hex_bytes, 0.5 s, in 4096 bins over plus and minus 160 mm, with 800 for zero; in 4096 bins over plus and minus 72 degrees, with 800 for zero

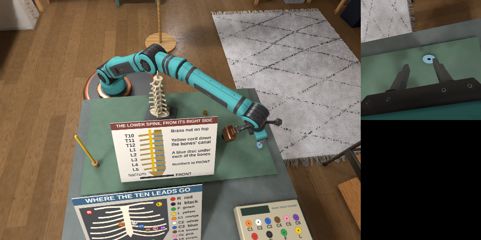R 419 912 496, 41 91 8, 17 1 -99, 56. Base. Camera 989, 3 84 53, 100 -4 0

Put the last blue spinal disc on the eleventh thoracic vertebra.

83489C8AF77580B9357ED800800800
